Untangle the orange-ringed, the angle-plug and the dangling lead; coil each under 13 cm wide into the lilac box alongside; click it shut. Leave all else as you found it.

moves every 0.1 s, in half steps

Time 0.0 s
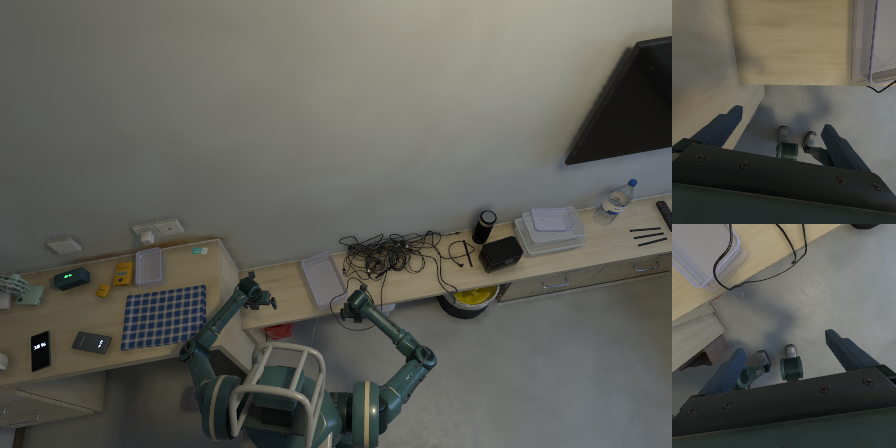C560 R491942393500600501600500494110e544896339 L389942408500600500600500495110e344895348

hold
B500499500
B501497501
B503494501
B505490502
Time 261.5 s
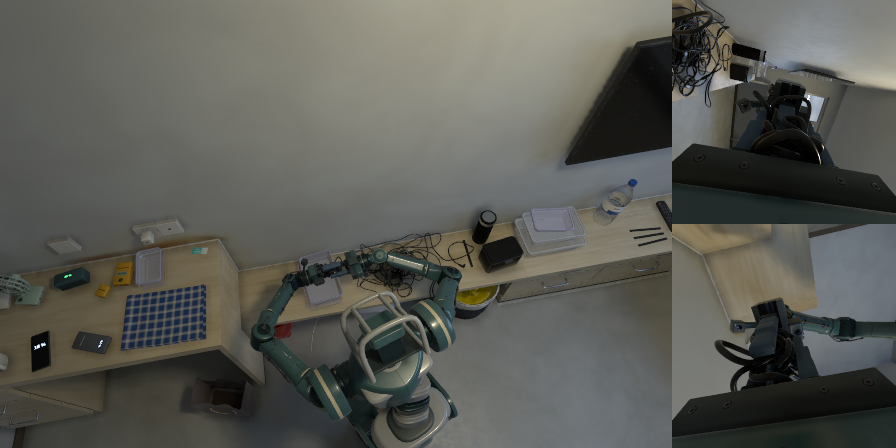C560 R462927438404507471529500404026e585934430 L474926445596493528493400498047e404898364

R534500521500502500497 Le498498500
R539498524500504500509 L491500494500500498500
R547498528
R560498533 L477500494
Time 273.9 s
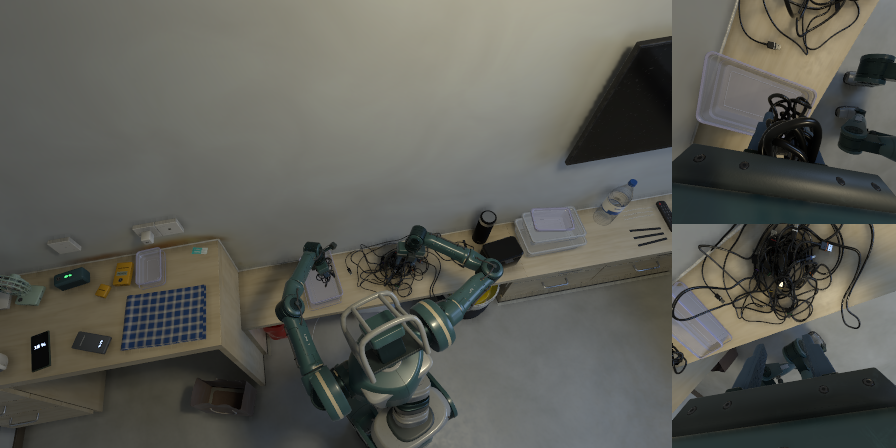C560 R542944455483598495599517498050e616902422 L454955452512599500538496408030e431878382

R543512517537470484500 L483544504510512517500e495520503
R541510516537472484500 L483554502
R543510517539472485500 L484562498
R534508512530476487500 L486566497
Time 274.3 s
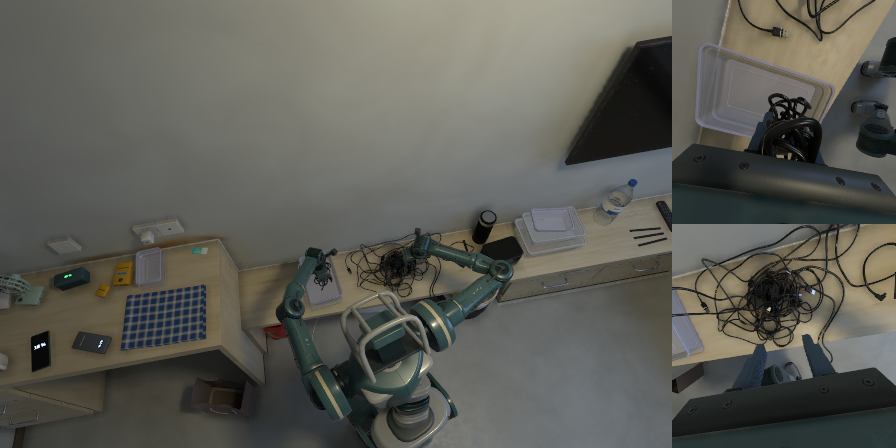C560 R550946458492598517598505519050e622892416 L451965452507600502535500406030e430884382

R519504507516488492500 L486568497
L488556499
L492530500
L498506500
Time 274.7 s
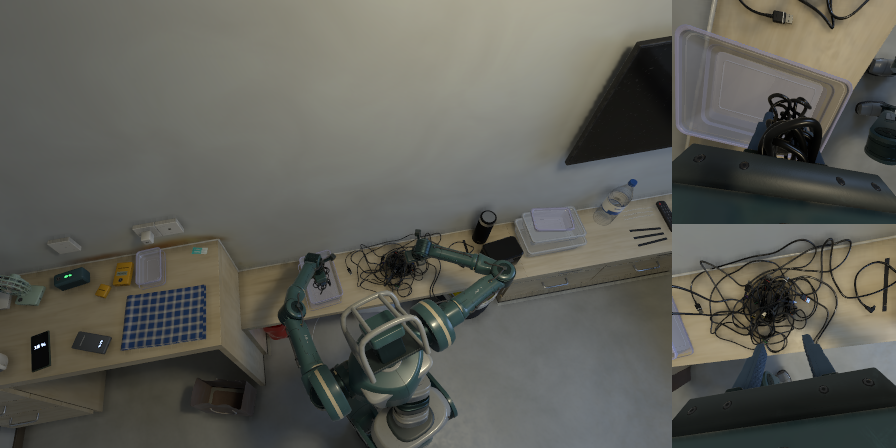C560 R553946459495597524597499524050e624889414 L449977451507600503535500406030e431891383

hold
hold
hold
L500520500
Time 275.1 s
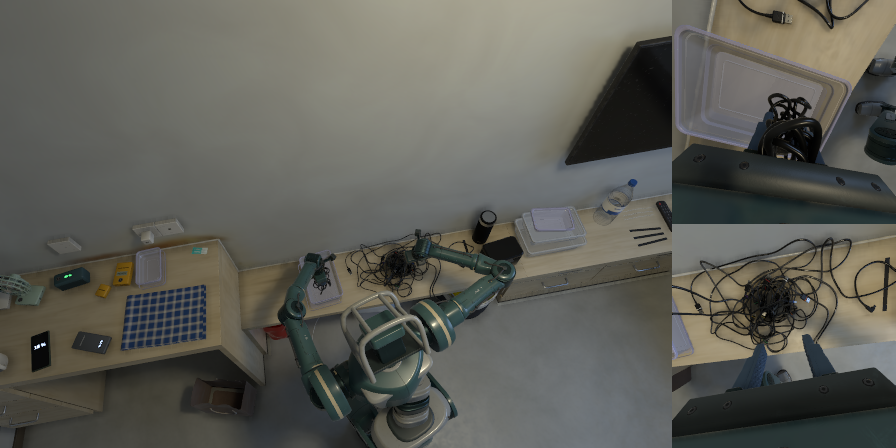C560 R553946459495597524597499524050e624889414 L449977451507600503535500406030e431891383

L500544500
L502556500e510550500
L501554502e511556498
L500548500e511548498
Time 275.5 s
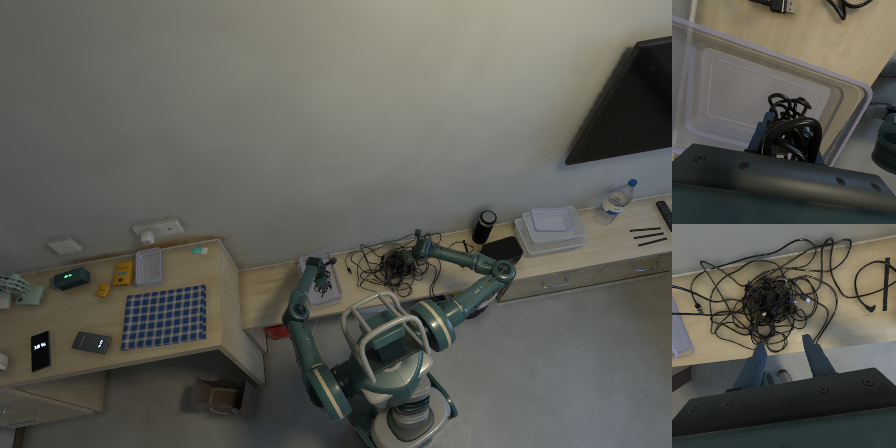C560 R553946459495597524597500524050e624890414 L449988451507600502535499406030e433900383

L500542500
L500532500
L500530500
L500528500
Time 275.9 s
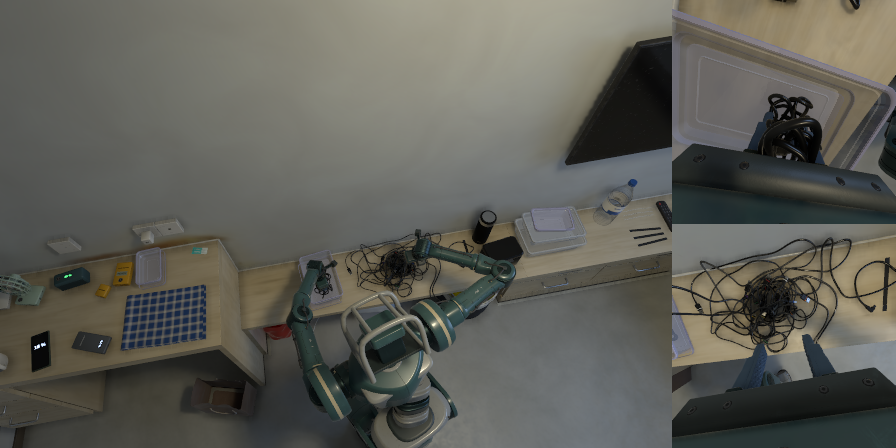C560 R553946459495597524597500524050e624889414 L449994451507600503535500406030e436907383

L500528500
L500522498
hold
hold
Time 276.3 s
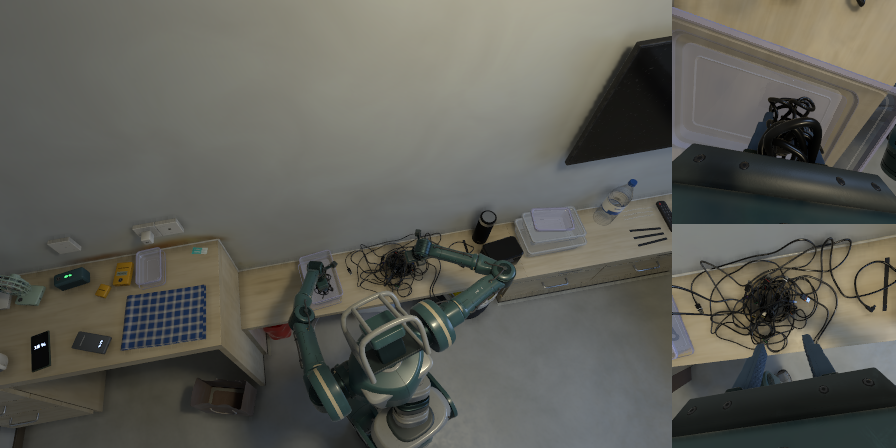C560 R553946459495597524597500524050e624889414 L449996452507600503535500407030e437909383

L500524498
L500530498500500500532
L501530496
L501528496
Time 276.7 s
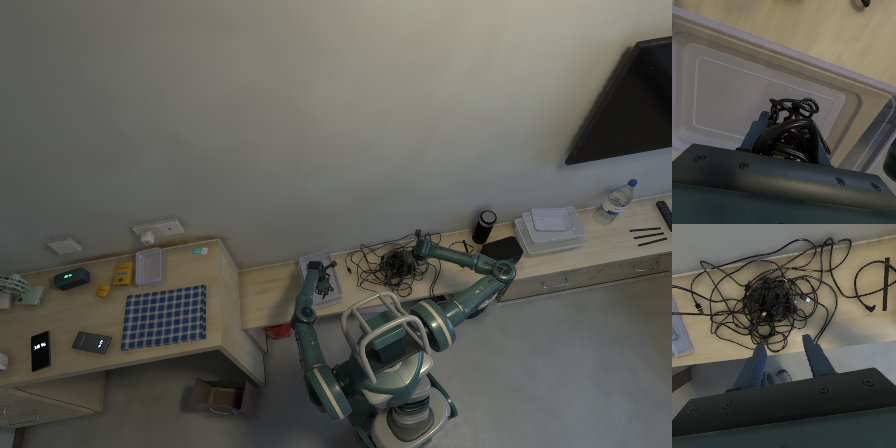C560 R553946459495597524597500524050e624889414 L449997453508600504536501407045e439910383

hold
hold
hold
hold
hold
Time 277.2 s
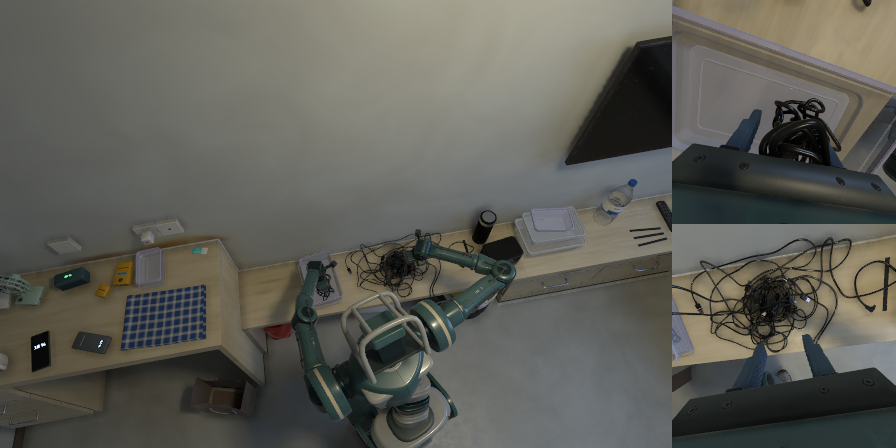C560 R553946459495597524597500524050e624889414 L449997453508600503536500407061e439911383

hold
hold
L502510490
L502496490
L499484494
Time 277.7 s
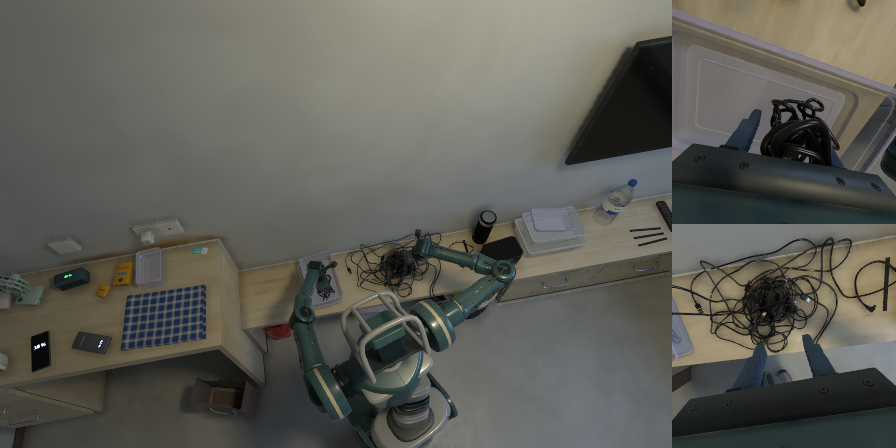C560 R553946459495597524597500524050e624889414 L449996451508600502536499407062e437909383

L499474498
L500464500
L500458500
L500450502
